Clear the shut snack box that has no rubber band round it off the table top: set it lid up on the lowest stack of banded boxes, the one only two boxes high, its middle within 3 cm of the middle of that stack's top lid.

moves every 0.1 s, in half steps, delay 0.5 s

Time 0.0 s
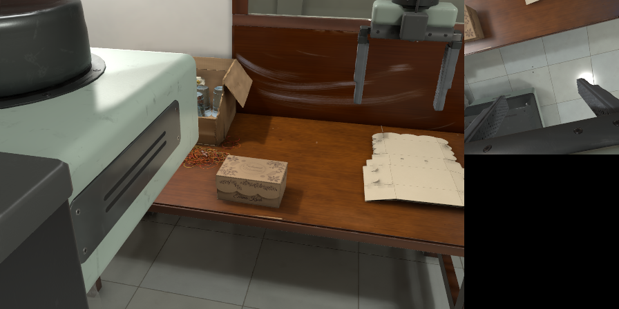C527 R564566421500600499597500475110e545499405

hold
R495500507500506500500
R488500515500514500500
R475500529500526500500
R463500546500540500500
R448500564500554500500
R439500576502564501500
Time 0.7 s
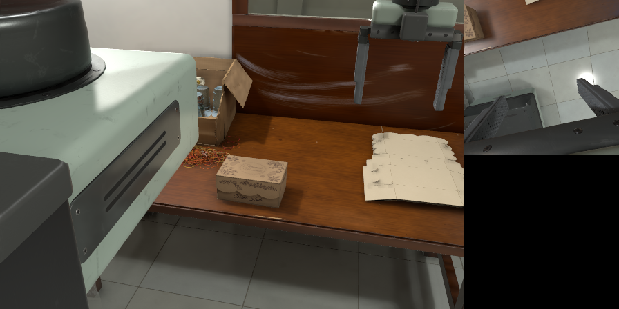C527 R564566421500600499596500474110e545499405

R433500583502568501500
R430500586501570503500
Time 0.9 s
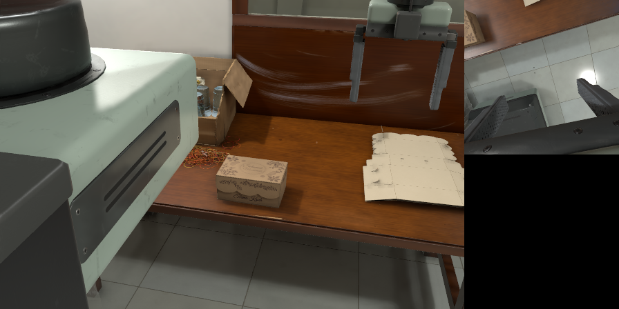C527 R561566424500600499594500465110e543499408

R429500589501570503500
R429500588502570501500
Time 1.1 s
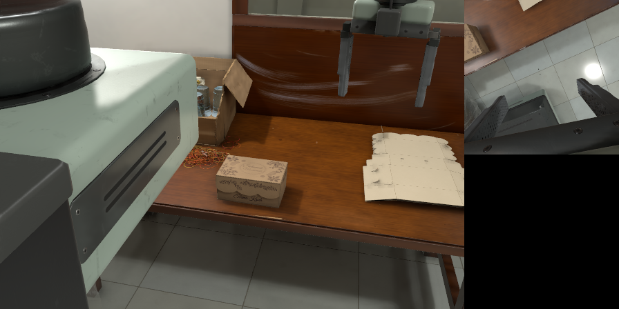C527 R556566431500600499585499447110e538499414

R429500588502570501500
R429500588501570503500
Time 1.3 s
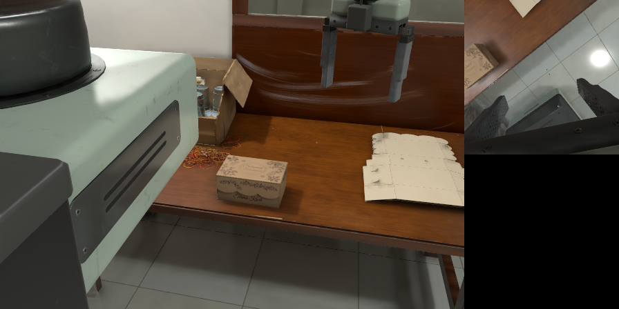C527 R549566439500600499569499428110e532499421

R431500588501564503500
R432500586502558501500
